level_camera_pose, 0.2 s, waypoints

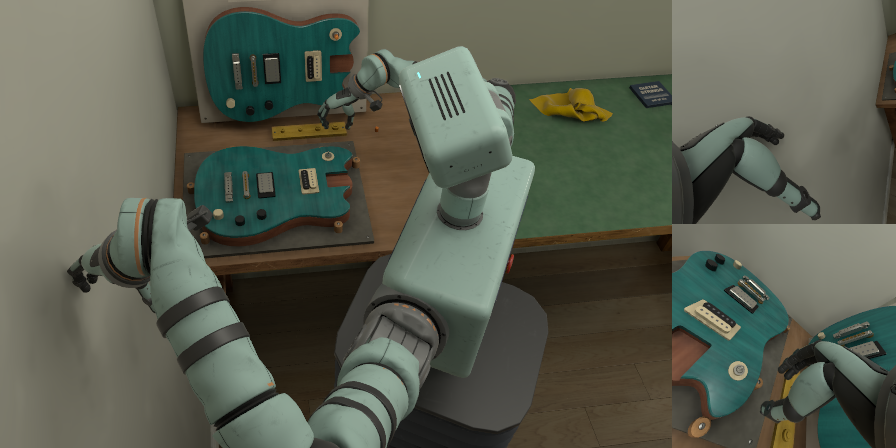R 23 1108 1273, -1 100 0, -100 -1 10, 42, tips 12 12 104, 18 66 105, 4 67 106. L -257 679 456, 0 100 0, 92 0 -39, 81, tips 13 10 103, 18 -89 104, 4 -90 105. Base. Camera 1223, 1 76 65, 100 -2 0
R506777568499600500400499510042t500500500i500500500m500500500 L436670364500600500592500461081t500500500i500500500m500500500 B500500500

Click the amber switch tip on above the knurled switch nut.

R516777577500600500401500514042
